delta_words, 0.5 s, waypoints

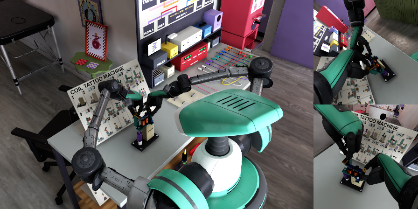R -30 888 992, -31 90 -31, -77 -4 64, 3, tips 16 34 125, 17 59 126, 7 45 63, -10 43 56, -22 41 51. L -95 849 947, 3 100 3, -76 4 -65, 0, tips 11 -37 125, 23 -56 126, 7 -45 69, -9 -41 62, -22 -40 56. Base. Camera 1950, 0 65 76, 100 0 0

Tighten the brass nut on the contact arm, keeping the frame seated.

R left 1 near 1 tipaway 0 close 3t504523492i503477490m500499501r500500500l500500500 L away 1 tipaway 0 open 6t498505499i498494500m500500500r500500500l500500499 B500500500
